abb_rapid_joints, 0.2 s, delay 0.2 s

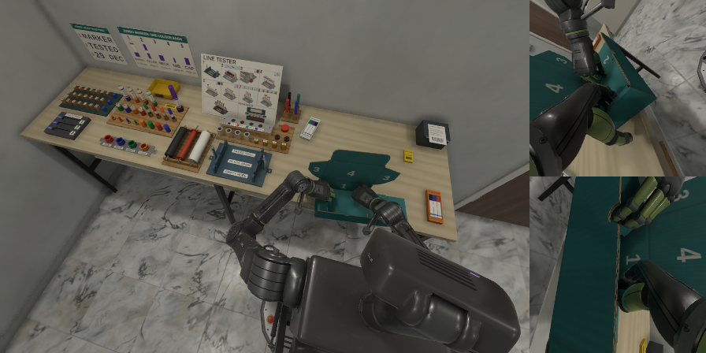R joints 26 26 -46 110 19 -65 -19, 489 -75 818, 46 -24 -85, 46 89 0, 0, tips 15 39 124, 19 50 123, 5 51 125, -12 50 122, -27 50 109. L joints 21 29 -26 113 56 -80 -49, 433 111 838, 27 3 -96, -11 99 0, 72, tips 15 -6 125, 21 -93 125, 4 -93 125, -12 -90 122, -28 -91 108. Torso joints 413. Base. Camera -34 202 1783, 47 15 -87, 27 -96 -2
T_ROB_R: MoveAbsJ [26.1,25.8,-45.6,110.5,18.5,-65.2,-19.5], vmax, fine, tool0;
T_ROB_R: g_MoveTo 0.0;
T_ROB_R: Set_thumb [14.9,38.8,123.8];
T_ROB_R: Set_index [18.7,50.4,123.5];
T_ROB_R: Set_middle [5.4,50.6,124.7];
T_ROB_R: Set_ring [-12.5,49.8,121.7];
T_ROB_R: Set_little [-27.2,49.6,109.4];
T_ROB_L: MoveAbsJ [21.5,28.6,-26.1,112.5,55.8,-79.6,-49.4], vmax, fine, tool0;
T_ROB_L: g_MoveTo 72.4;
T_ROB_L: Set_thumb [15.4,-5.7,125.3];
T_ROB_L: Set_index [21.0,-93.2,125.2];
T_ROB_L: Set_middle [4.0,-92.9,125.2];
T_ROB_L: Set_ring [-12.3,-89.5,121.5];
T_ROB_L: Set_little [-27.8,-91.4,108.5];
Set_torso [413.2];
Set_base [0.0,0.0,0.0];

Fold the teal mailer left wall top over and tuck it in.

T_ROB_R: MoveAbsJ [25.3,25.8,-46.1,108.7,18.5,-64.3,-19.6], vmax, fine, tool0;
T_ROB_R: Set_thumb [19.8,72.9,105.8];
T_ROB_R: Set_index [19.7,35.4,116.3];
T_ROB_R: Set_middle [4.8,42.4,119.5];
T_ROB_R: Set_ring [-11.6,45.4,119.7];
T_ROB_R: Set_little [-26.6,48.5,109.0];
T_ROB_L: MoveAbsJ [16.8,29.5,-27.1,115.2,46.9,-69.4,-54.4], vmax, fine, tool0;
T_ROB_L: g_MoveTo 63.6;
T_ROB_L: Set_thumb [15.4,-9.6,125.2];
T_ROB_L: Set_index [21.2,-87.1,126.0];
T_ROB_L: Set_middle [4.1,-89.3,125.2];
T_ROB_L: Set_ring [-12.3,-85.6,121.5];
T_ROB_L: Set_little [-27.9,-87.4,109.1];
Set_base [0.1,0.0,0.0];
